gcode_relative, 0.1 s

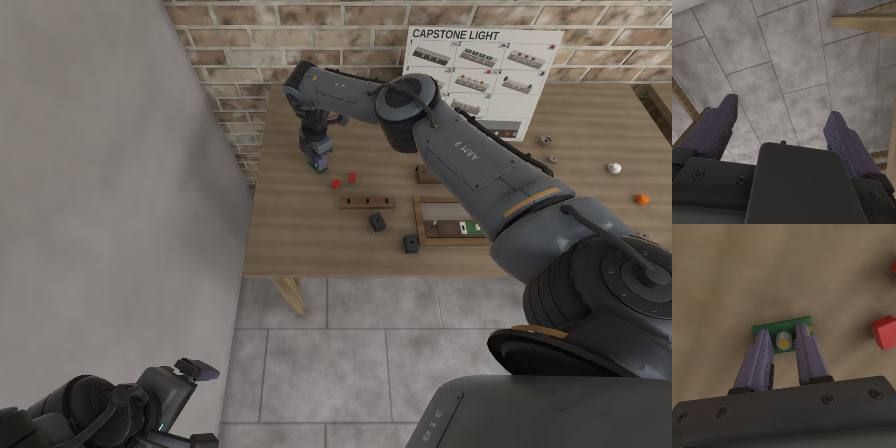R 598 -467 856, 0 0 -100, -98 21 0, 26. L 340 121 1077, 0 0 -100, 20 -98 0, 94. Base. Head -52 63. Camera 199 -50 1568, 28 -36 -89, -79 -62 0

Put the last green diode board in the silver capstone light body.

T1 G91 G1 X-0.1 Y0.1 Z-0.3 A0.0 B0.0 C0.5 S0.0
